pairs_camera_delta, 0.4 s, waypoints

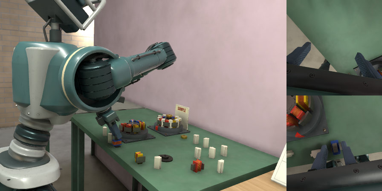R -115 167 1011, 36 85 39, 54 15 -83, 34. L -264 28 1349, -5 99 16, 97 8 -24, 110. Base. Camera 1206, 5 -99 -16

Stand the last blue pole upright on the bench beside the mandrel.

R: position x=-3 y=+32 z=+2 rotation rx=+0.5 ry=+0.2 rz=+0.2 | L: position x=+0 y=+0 z=+0 | base forward=+0 left=+0 turn_left=+0.0
